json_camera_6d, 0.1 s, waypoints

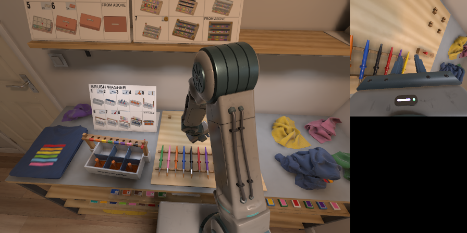R 152 110 803, 41 37 83, 80 -58 -14, 31. Base. Camera 802, 0 -70 -72
{"arm": {"position": [0.152, 0.110, 0.803], "rotation": [-0.428, -0.728, 0.535, 0.804, -0.577, -0.142], "gripper": 0.031}, "base": [0.000, 0.000, 0.000]}

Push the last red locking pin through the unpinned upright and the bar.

{"arm": {"position": [0.191, 0.122, 0.807], "rotation": [-0.452, -0.735, 0.505, 0.857, -0.516, 0.016], "gripper": 0.031}, "base": [0.000, 0.000, 0.000]}
